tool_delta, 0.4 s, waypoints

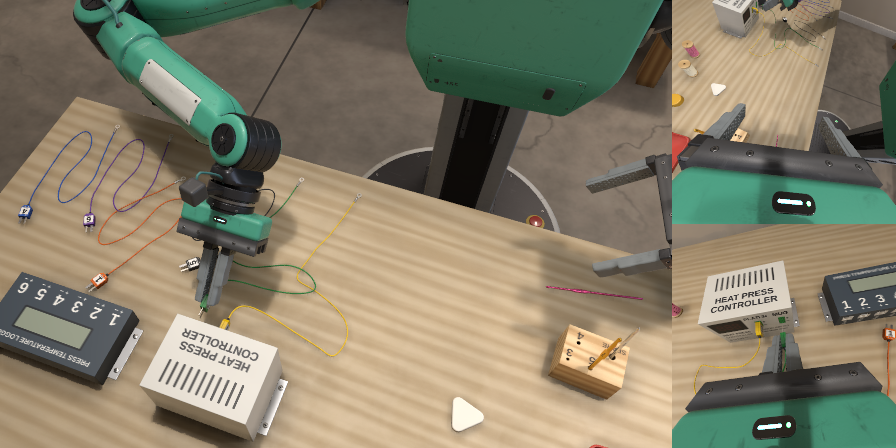R -169 747 364, -26 64 -72, -94 -1 34, 7. L 324 625 398, -74 67 12, 15 -2 99, 110. Base. Camera 814, 0 84 54, 100 0 0

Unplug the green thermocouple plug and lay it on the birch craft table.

R491503501500500500493 L500500500500500500500 B500500500
